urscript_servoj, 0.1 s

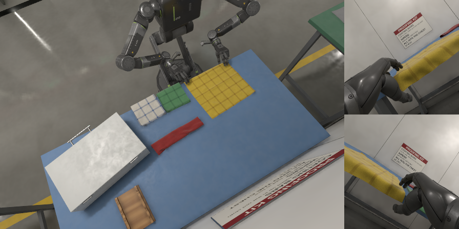R joints 59 53 -121 129 -53 -85 117, 386 -163 847, 72 13 -68, 68 7 73, 58, tips 15 10 124, 24 83 125, 6 83 125, -10 40 66, -22 39 60. L joints 59 49 -122 126 -52 -88 117, 390 147 836, 72 -12 -68, -68 7 -73, 83, tips 15 3 124, 23 -96 125, 6 -96 125, -10 -40 66, -22 -39 60. Torso joints 291. Base. Camera 1022 -525 2019, -36 13 -92, 47 88 -6
servoj([1.0378, 0.9330, -2.1193, 2.2474, -0.9254, -1.4785, 2.0451]) # right
rq_move(100) # right
set_thumb([0.015, 0.010, 0.124]) # right
set_index([0.024, 0.083, 0.125]) # right
set_middle([0.006, 0.083, 0.125]) # right
set_ring([-0.010, 0.040, 0.066]) # right
set_little([-0.022, 0.039, 0.060]) # right
servoj([1.0359, 0.8496, -2.1316, 2.2023, -0.9000, -1.5305, 2.0450]) # left
rq_move(34) # left
set_thumb([0.015, 0.003, 0.124]) # left
set_index([0.023, -0.096, 0.125]) # left
set_middle([0.006, -0.096, 0.125]) # left
set_ring([-0.010, -0.040, 0.066]) # left
set_little([-0.022, -0.039, 0.060]) # left
set_torso([0.291])
set_base([0.000, 0.000, 0.0000])

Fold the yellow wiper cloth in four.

servoj([1.0489, 0.9291, -2.1034, 2.2269, -0.9045, -1.4540, 2.0515]) # right
set_middle([0.006, 0.084, 0.125]) # right
set_little([-0.021, 0.039, 0.059]) # right
servoj([1.0500, 0.8494, -2.1149, 2.1834, -0.8777, -1.5019, 2.0522]) # left
set_thumb([0.015, 0.002, 0.124]) # left
set_little([-0.021, -0.038, 0.060]) # left
